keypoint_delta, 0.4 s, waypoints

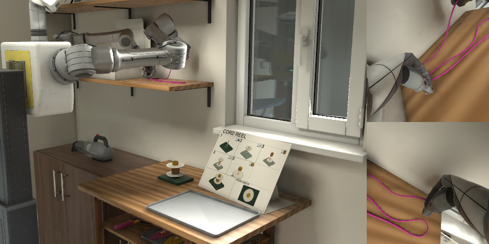R -15 114 2146, 2 100 2, 77 -3 64, 0, tips 19 45 122, 20 55 124, 7 48 68, -11 47 60. L -192 192 2269, 1 100 1, -86 1 -50, 0, tips 19 -45 122, 21 -57 124, 7 -47 72, -11 -44 64. Base. Camera 673, 0 19 98, 100 1 0

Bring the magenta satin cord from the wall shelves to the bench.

R500500500t502515494i503486492m500500500r500500500 L499423500497499497505499501t501491496i501508496m500499495r500497496 B500500500
